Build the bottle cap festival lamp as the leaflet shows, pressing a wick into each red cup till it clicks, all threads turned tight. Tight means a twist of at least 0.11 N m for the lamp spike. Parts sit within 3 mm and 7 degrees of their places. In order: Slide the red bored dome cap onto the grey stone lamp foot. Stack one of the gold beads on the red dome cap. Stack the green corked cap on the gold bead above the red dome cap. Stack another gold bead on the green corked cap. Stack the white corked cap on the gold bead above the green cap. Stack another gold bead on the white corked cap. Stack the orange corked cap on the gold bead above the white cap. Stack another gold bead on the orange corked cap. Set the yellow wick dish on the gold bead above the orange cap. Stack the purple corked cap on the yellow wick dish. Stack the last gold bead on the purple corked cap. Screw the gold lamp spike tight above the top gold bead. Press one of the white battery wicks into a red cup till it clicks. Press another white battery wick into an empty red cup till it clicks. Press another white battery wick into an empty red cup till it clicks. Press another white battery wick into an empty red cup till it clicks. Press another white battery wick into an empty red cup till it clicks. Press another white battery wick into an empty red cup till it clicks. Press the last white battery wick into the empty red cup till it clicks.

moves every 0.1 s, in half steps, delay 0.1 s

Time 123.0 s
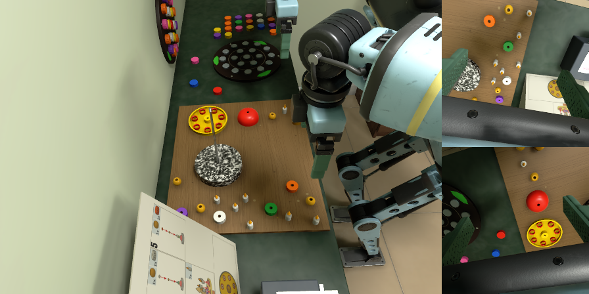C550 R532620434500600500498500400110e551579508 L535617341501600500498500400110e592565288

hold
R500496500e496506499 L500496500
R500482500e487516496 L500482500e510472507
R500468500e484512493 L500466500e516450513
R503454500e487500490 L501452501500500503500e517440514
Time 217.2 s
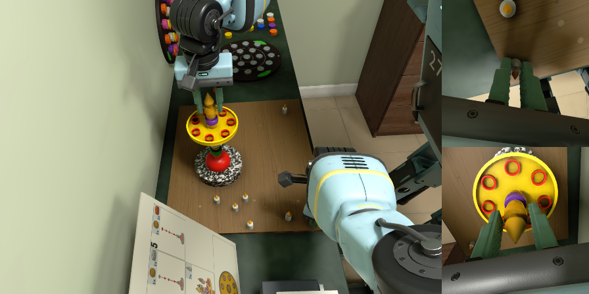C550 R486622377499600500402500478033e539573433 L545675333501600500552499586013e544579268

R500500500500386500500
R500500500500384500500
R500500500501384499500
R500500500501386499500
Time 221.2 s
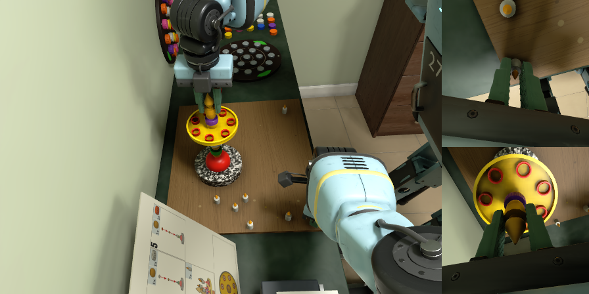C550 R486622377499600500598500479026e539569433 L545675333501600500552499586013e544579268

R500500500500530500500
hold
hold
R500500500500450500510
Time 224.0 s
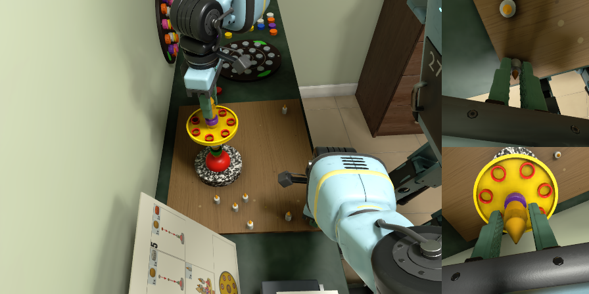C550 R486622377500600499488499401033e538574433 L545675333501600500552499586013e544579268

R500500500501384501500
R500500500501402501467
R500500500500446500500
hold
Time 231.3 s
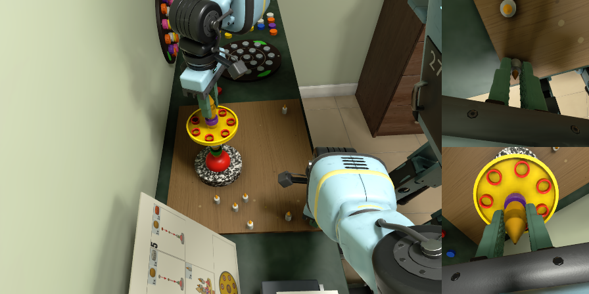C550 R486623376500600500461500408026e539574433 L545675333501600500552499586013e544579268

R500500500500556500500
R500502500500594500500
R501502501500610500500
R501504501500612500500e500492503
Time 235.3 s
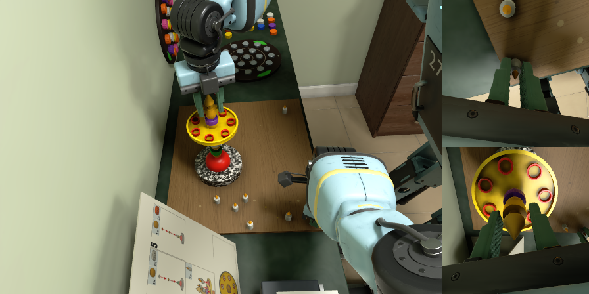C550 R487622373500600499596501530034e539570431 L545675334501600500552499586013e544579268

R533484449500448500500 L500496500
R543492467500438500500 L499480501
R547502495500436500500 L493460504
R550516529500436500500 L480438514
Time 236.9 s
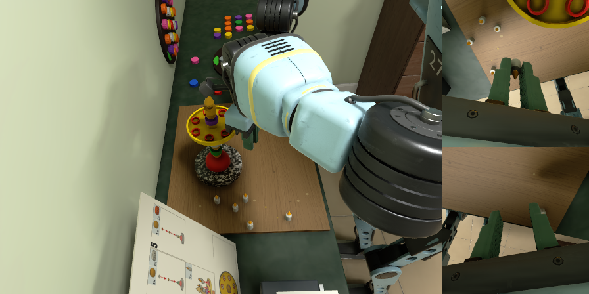C550 R525639408500600500447500585034e553579477 L506631361502600501552499585013e539561290

R543542567501436499500 L437470545e494500575
R540550562501434499500 L454494533
R533556555500434500500e546514545 L473514516
R527564544500434500500 L489516503
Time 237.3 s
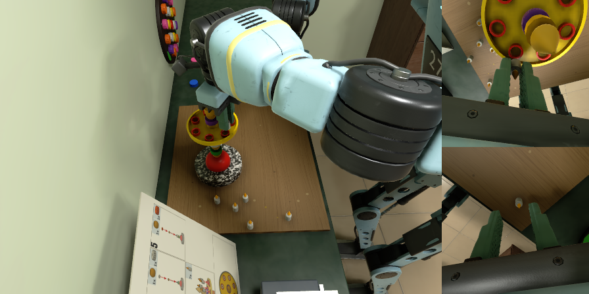C550 R534649422500600500414500551034e564584490 L495627369502600500552499585013e538562305

R519564529501436499500
R512554517501446499500
R504540507500458500500
R501522501500476500500
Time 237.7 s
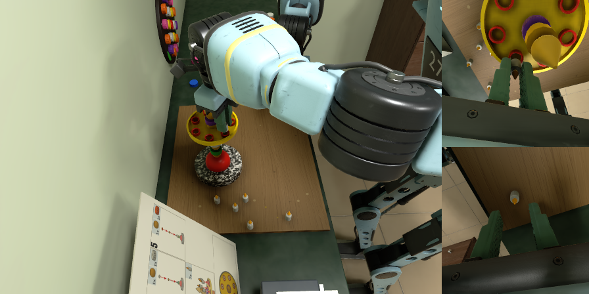C550 R537662427500600500400500506034e569589495 L494628369501600501552499585013e538563306

hold
L500500500
hold
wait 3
L500500503
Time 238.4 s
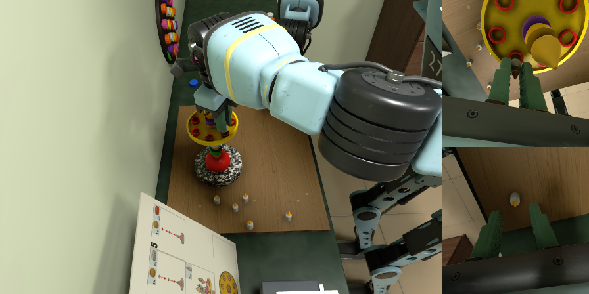C550 R537663427500600501400500503034e569589495 L494628369501600501552499585013e538564306

hold
hold
hold
R500520500497498500500 L499506499
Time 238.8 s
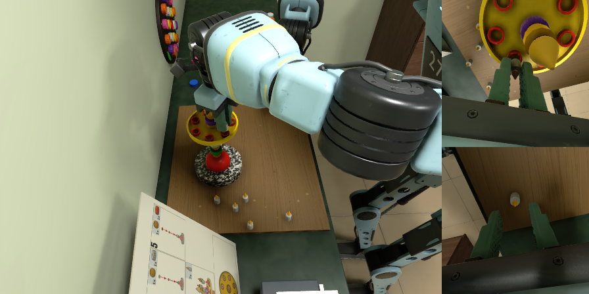C550 R537663427500600501400500503034e569589495 L494628370501600501552499585013e538564307

R500538500 L499510499
R501546501 L499514499499502501500
R500542500 L500512500
R501530499 L501514501
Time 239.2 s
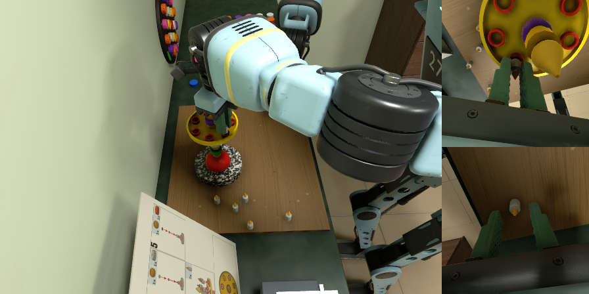C550 R537671428500600499400500502034e569592494 L494631369500600500553500585013e538565307

R500518500 L500518500
L500520500
R500504500 L500520500
L500520500
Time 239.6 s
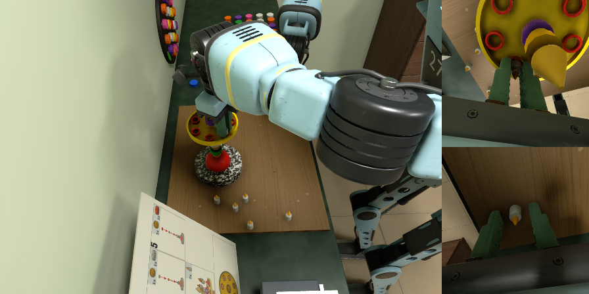C550 R537674427500600499400500502034e569594494 L494633369500600500553500585013e537566307

R497502500500500500466 L500518500
L500508500
L500500500
L500498500
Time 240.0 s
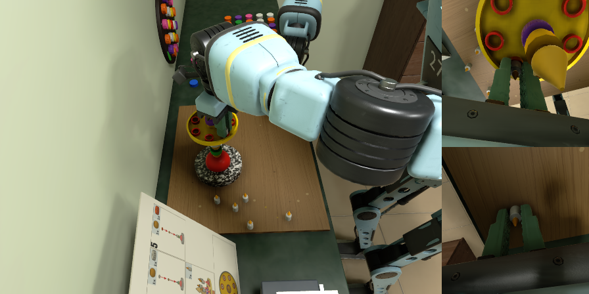C550 R537675427500600499400500502013e569595493 L494633369500600500553500585013e537566307

R500498500
hold
hold
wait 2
L500498500500500500510
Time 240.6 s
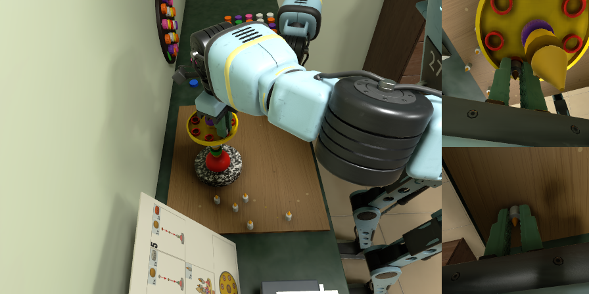C550 R537674427500600499400500502013e569594494 L494633369500600500553500585013e537566307

hold
hold
hold
R499488499e497488500 L511498491500498500500
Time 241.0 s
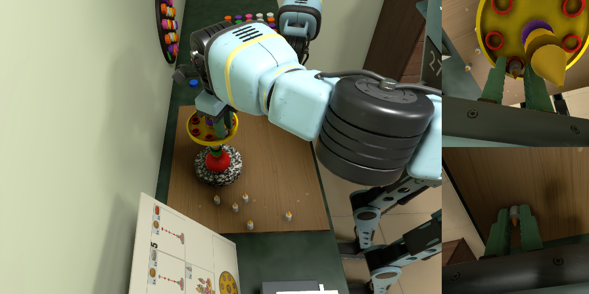C550 R537674427500600499400500502013e569594494 L494632369500600500553500585023e537566307

R496466496e497478500 L528492480500496500500e505478466
R484444487e491472497 L542496460500494500509e506474442
R470426476e480468486 L549512439500490500500e509482422
R456422465 L540536422501486499500e510500415
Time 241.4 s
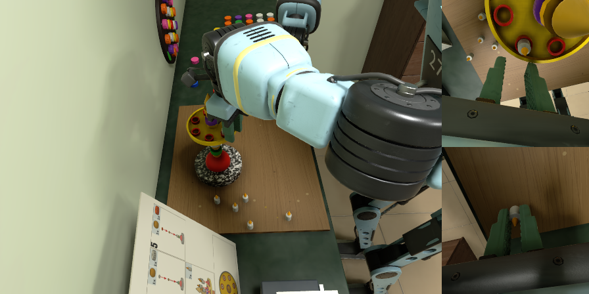C550 R535666426500600499400500502013e568590493 L500632364500600500550500587031e538562300

R439424454 L523554416501484499500e512514419
R432436450 L510572415499484499500e510528429
R426440447 L506576416500486500500e511532435
R424440446 L505574421500486500500e513532440
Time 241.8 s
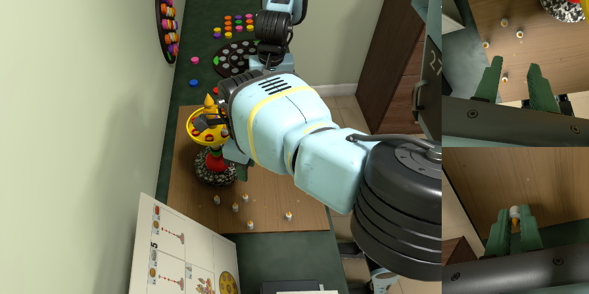C550 R522650416500600499400500502013e559584485 L505644346500600500539500592032e540565283

R426442444 L506580428500486500500e512536453
R426444444 L504572448500488500500e508534469
R426444444 L504562470500490500500e501532487
R426446447 L500542489500492500500e499522499
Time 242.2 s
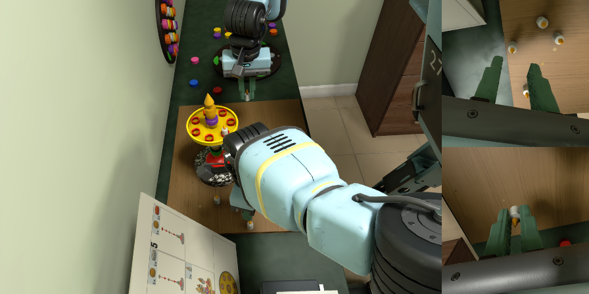C550 R506638404500600500400500502013e549579471 L506660332500600501531499595032e543572272

R424442446
R427452446 L500504500
R427460446
R440480455
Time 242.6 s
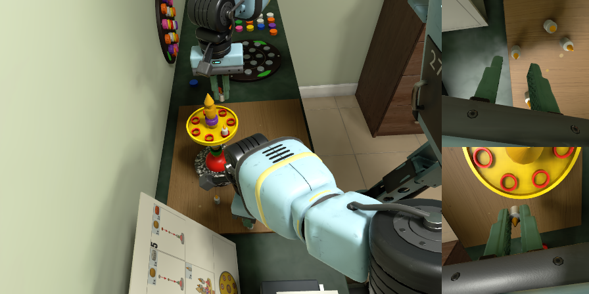C550 R490627392501600500400501502013e542574453 L506664332500600501528499596032e543575272

R460506472 L500498500
R480518489
R491512497
hold
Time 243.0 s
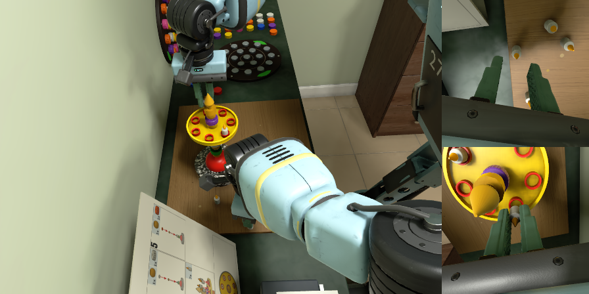C550 R482627387500600500400500502013e539574440 L506664332500600501528499596032e543575272

hold
hold
R500506500 L500522500
R500512500 L499542501499500499500
R500516500 L499548501
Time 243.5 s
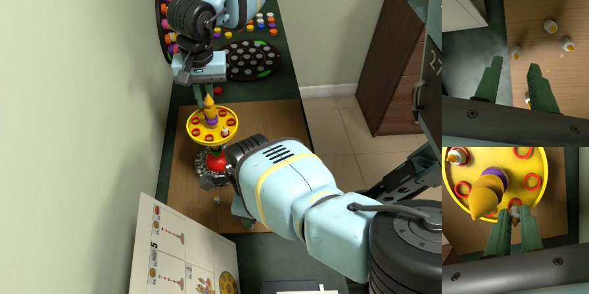C550 R482628387500600500400500502013e539574439 L506665332500600501528499596032e543576272

R499512501 L497542503
R500514500 L499530501
R500518500 L500518500
R500520500 L499508499
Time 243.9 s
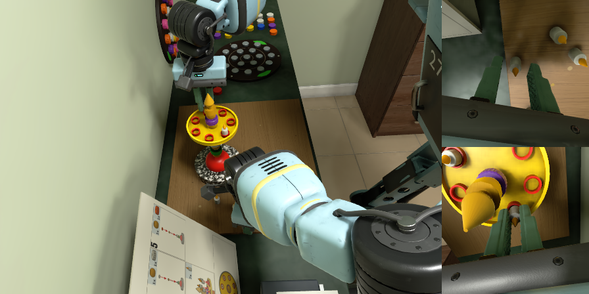C550 R482631387500600500400500502013e539576439 L506674332501600500528500596032e542582275

R500526500 L500506500
hold
L500502500500500500468
R499508499500500500500
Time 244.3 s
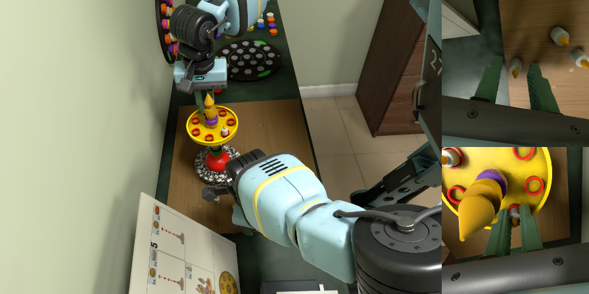C550 R482632387499600499400499502013e539577439 L506675332501600500528500596032e542582275

R499498499
hold
hold
hold
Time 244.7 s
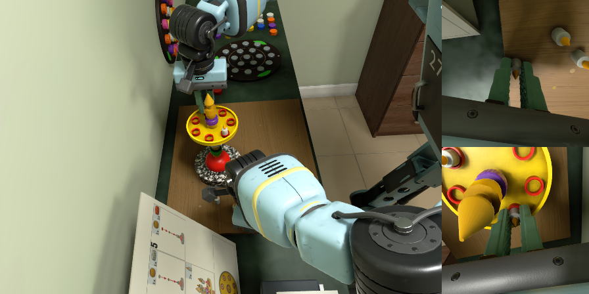C550 R482632387500600500400500502013e539577440 L506675332501600500528500596013e542582275

hold
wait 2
R500496500500500500510
hold
hold
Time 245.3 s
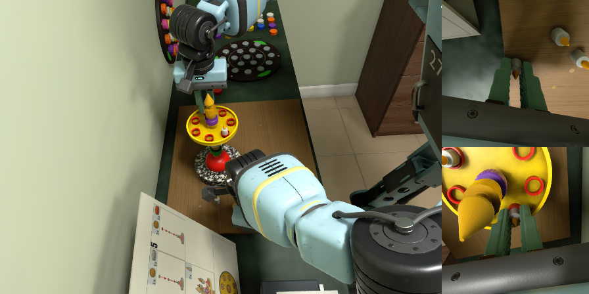C550 R482632387500600500400500502013e539577440 L506675332501600500528500596013e542582275

R500502500 L500500500
R501494507500502500500 L494488503
R503478520499504501500 L484468504500496500500e497480506
R510456532496508501509 L475444512500486500500e496468510
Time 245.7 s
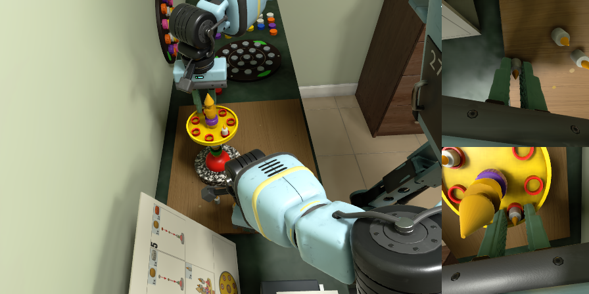C550 R482631388499600500400499503023e539575442 L505674332501600500528500596013e541580275

R522444541494514500500 L465426519500474500500e496464516
R540448528492520500500 L458414529501468499500e493462524
R559466499490522502500 L454410533501464499500e492462534
R573490474492522500500 L452412537500464500500e491466544
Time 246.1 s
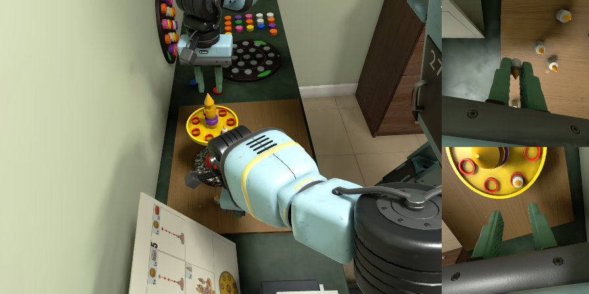C550 R487621394498600495401499512032e542571452 L498660336501600501512499599013e540574278

R579504451490520502500 L450410543500464500500e491466552
R577524435490520502500 L452416549500464500500e489472562
R571536430490522502500 L455418551500464500500e494474567
R563536427490522502500 L465412556499464501500e499470566
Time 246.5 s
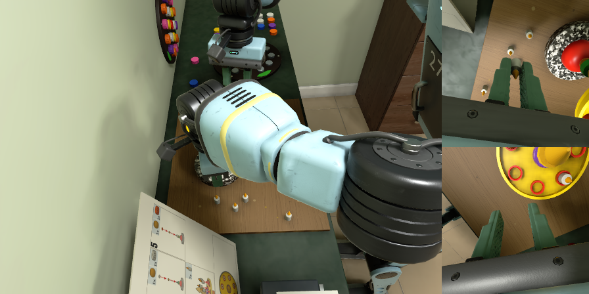C550 R505623383495599488405499530032e543572458 L487639346501600501482499598013e538566293

R558544423490522502500 L481414560500464500500e502466566
R553552423492522503500 L506420562500468500500e506462554
R544552420492522506500 L529422562501474501500e510454535
R539554420492522506500 L549442562501482501500
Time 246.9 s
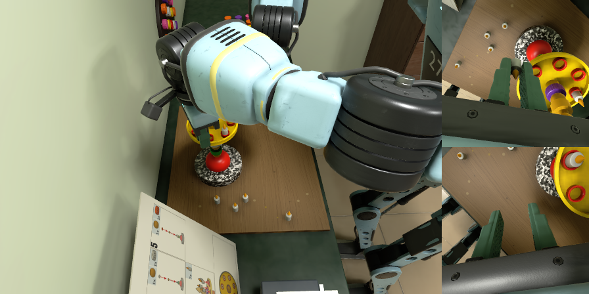C550 R516631369491598483410499543032e541576452 L484623357501600501460499592013e538561303

R534560422492522503500 L557474562
R529562422490520504500 L550510560
R527566423492520506500 L535548556
R525568429492522506500e498536434 L518568545e495528534
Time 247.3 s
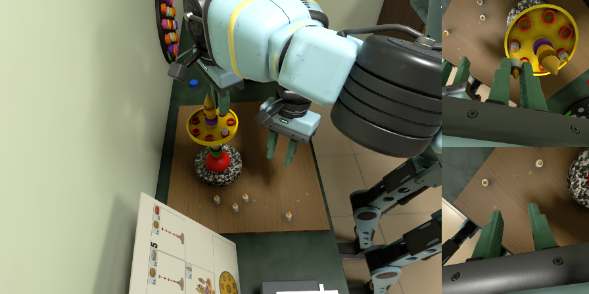C550 R525645350484596479419500558032e539585436 L496617372500600501453499588013e540557310

R522568435493522507500 L506560531500500500500
R514560449493520507500 L500538517
R510552467494516506500 L500520506
R503532486496510504500
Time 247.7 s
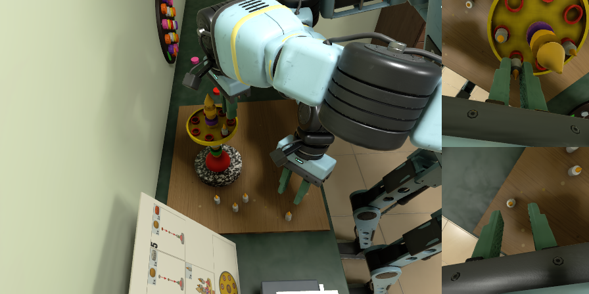C550 R529659337477594477429499570032e540593425 L497628378500600501452499588013e539561314

R501514496
hold
hold
R499522501 L500504500
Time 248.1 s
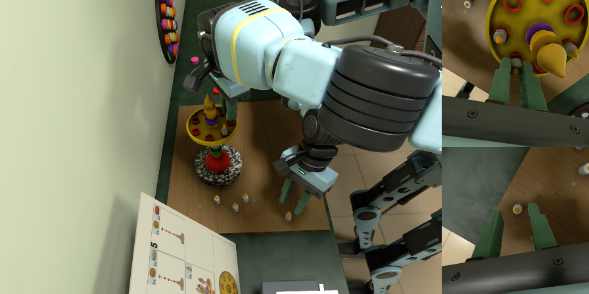C550 R529662336475594476431499572032e540594425 L497628378500600501453499588013e539561314

R497542500499502499500 L501510501499500499500
R499550499 L501514501
R499542499499500499500 L500512500497500500500
R499532499 L500514500
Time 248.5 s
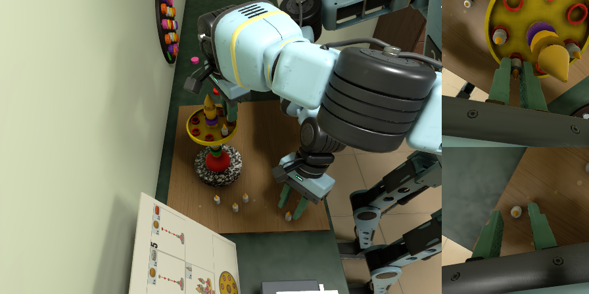C550 R528669336475594476431500573032e541599424 L497630378501600501453500588013e539562314

R499518499 L500518500
R500508500 L500520500
R500504500 L499526499
hold
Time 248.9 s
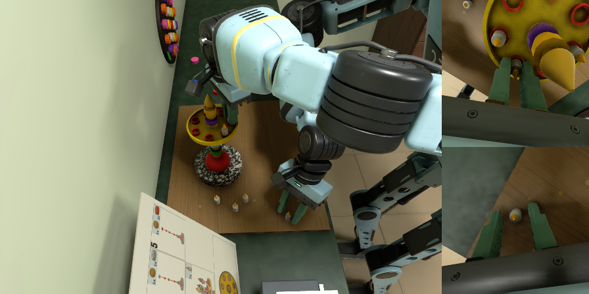C550 R529674336476594476431501573032e542602424 L497633378501600500453500588013e538564315

R499502501500500500468
L499502499
R497500500 L499494499
L499492499
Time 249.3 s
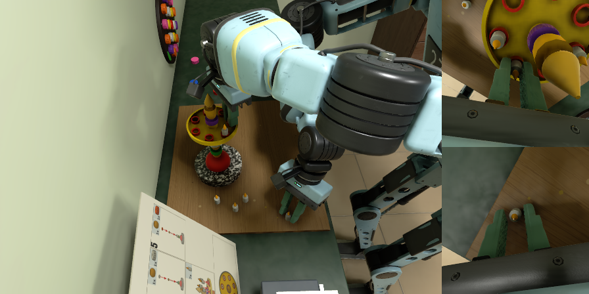C550 R529674336476594476431501573015e542602424 L498634378500600500453500588013e538564315

hold
hold
hold
hold
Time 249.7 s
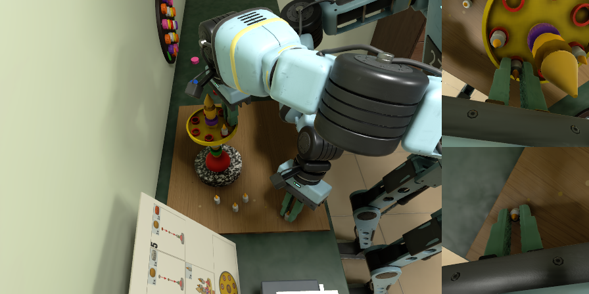C550 R528674336475594476431501573012e541602424 L497633378501600500453501588013e538564315

hold
L500500500500500500500
hold
hold
hold
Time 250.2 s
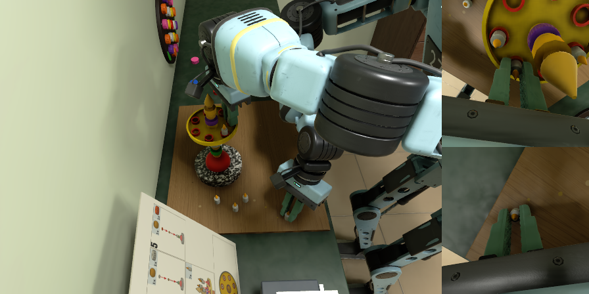C550 R528674336475594476431501573012e541602424 L497633378501600500453501588013e538564315

L500500500
hold
hold
hold
L500500500500500500510
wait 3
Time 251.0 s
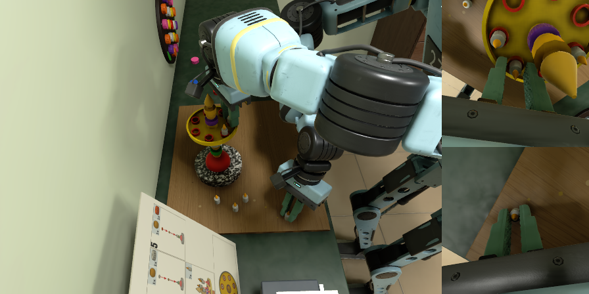C550 R528674336476594476431501573012e541602424 L497633378501600500453500588023e538564315

R501498504 L504498501
R506488520 L518490507500496500500
R512474539500504500500 L535482509500490500500
R522460561500508500500 L552476501501480501500
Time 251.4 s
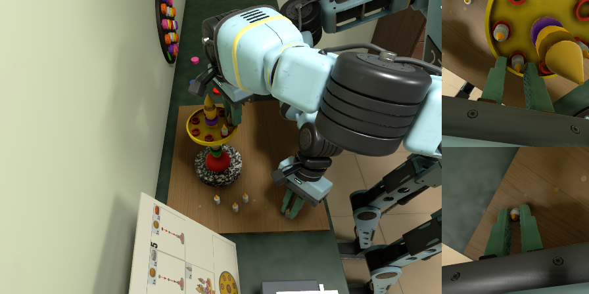C550 R529672339475594476431501573012e541601425 L500632379501600500451500587023e538563314

R533454572500510500500 L558480481501474501509
R542448577501510499500 L546488447500470500500e508462438
R545446577501512499500 L527502420499468499500e510470424
R532440576501512499500 L502522409500470500500e508488424
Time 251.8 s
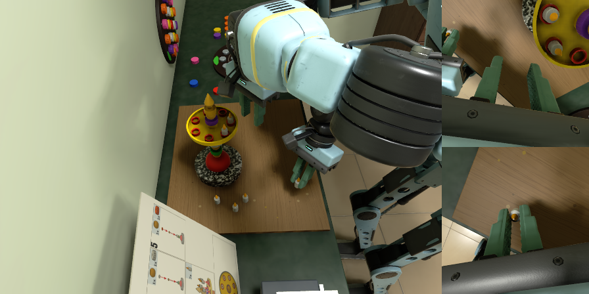C550 R537662354474594478437501578012e540596440 L510629372500600500434500576032e540556305

R512438576501512499500 L481542414500470500500
R481434571501512499500e512450568 L464556423499470499500
R451432561501512501500e515444562 L457560433500470500500
R431436550500512500500e515452551 L457572441500470500500
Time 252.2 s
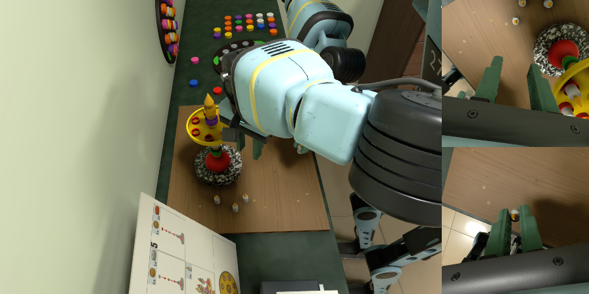C550 R537648370472594480444501583012e542587455 L506638354500600500419500559032e541557291

R421444543501512499500e515464539 L463582450500470500500
R413446538500510500500e512468528 L468584464500470500500
R408446534500508500500 L476578476500470500500
R410454532500504500500 L490572487500474500500
